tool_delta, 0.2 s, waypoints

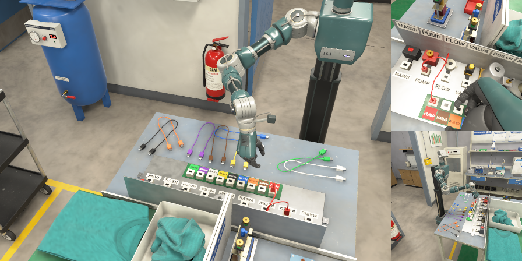R 188 1029 936, 47 86 19, -40 40 -82, 22, tips 15 21 124, 15 72 125, 6 44 74, -10 40 66, -21 39 59. Base. Camera 2003, -4 68 73, 100 5 0

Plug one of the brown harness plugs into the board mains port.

R469488500511483466499t500500500i500500500m500500500r500500500l500500499 B500500500
